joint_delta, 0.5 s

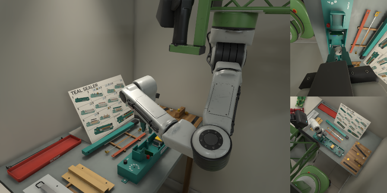R joints -106 60 97 127 -74 -95 -124, 583 127 163, 6 -24 -97, 98 22 0, 23. Torso joints 481. Base. Camera 208 762 617, 49 -79 -37, -84 -54 3

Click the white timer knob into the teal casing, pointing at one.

R363496474413519527444477 T501 B500500500
